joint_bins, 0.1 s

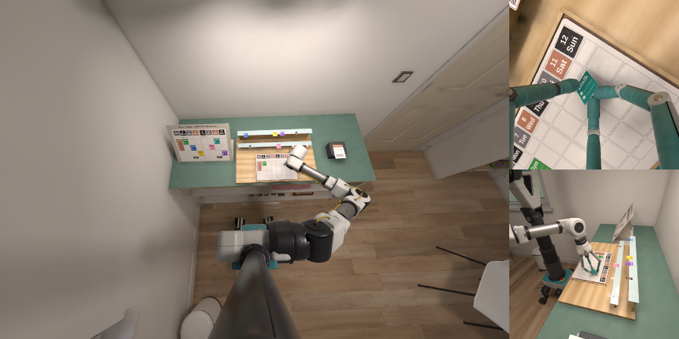R joints 37 52 -64 110 44 -75 -127, 544 -267 56, 23 1 -97, -97 -3 -23, 13, tips 0 -27 200, 5 2 198, -5 2 198. Torso joints 494. Base. Camera 33 -11 1194, 38 0 -93, -2 -100 0

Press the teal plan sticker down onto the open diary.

133 124 128 121 137 121 123 14 128 128 128 128 128 128 128 128 128 128 128 128 128
